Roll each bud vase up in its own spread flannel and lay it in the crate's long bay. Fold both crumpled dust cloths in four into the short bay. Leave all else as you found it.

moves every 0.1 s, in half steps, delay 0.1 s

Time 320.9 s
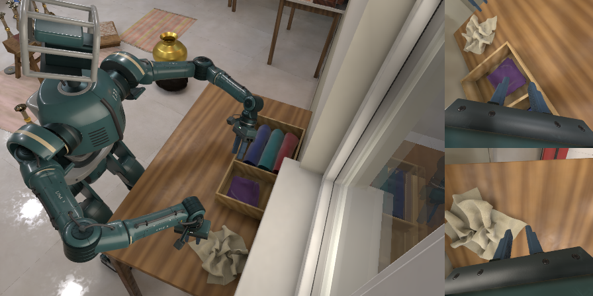C549 R489756371500600501402500519028e425684335 L526736453478582447458540581040e486694536

R502520509 L471492498487480525500
R502518507 L470494496486480527500
R502518507498502499500 L468494495484480527500
R503518505 L470494496484480527500
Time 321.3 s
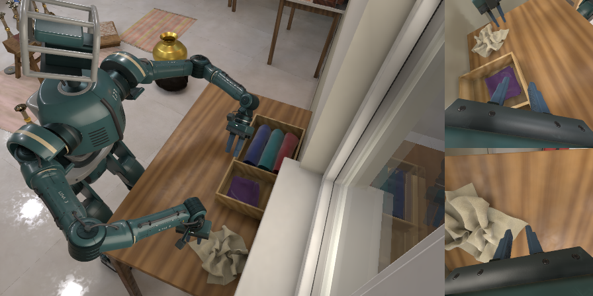C549 R490761372500600500402500520028e427686337 L520735453473571435438538568040e482697542

R501516504 L470494496484482527500
R501516502 L470494496486482527500
R501516502 L469494498486480527500
R501516502 L471494498485480525500
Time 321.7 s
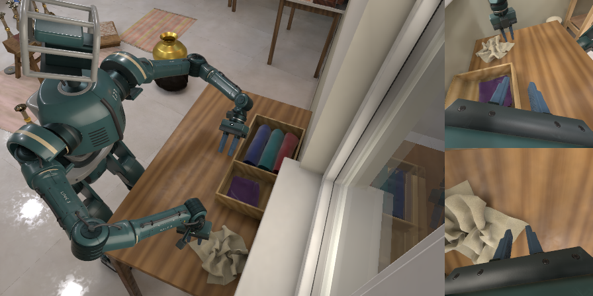C549 R490764373500600500402500521028e427688338 L513733452470558424422531555040e478699547

R501516502e507502506 L472494497484480527500
R499514502 L472494497484480527500
R500510500 L472492497484482527500
R500510500 L471492498486482527500
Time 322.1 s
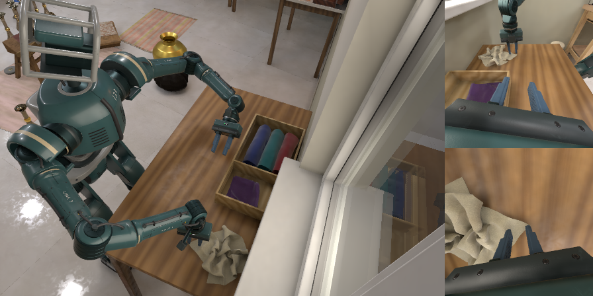C549 R490767374500600500402500520028e428688338 L507732451472543414410520539040e472700553

R500508500 L474494497487482525500
R499506502 L476494498487482524500
R499504502 L478494498488484522500
R500504500 L484496500489488516500
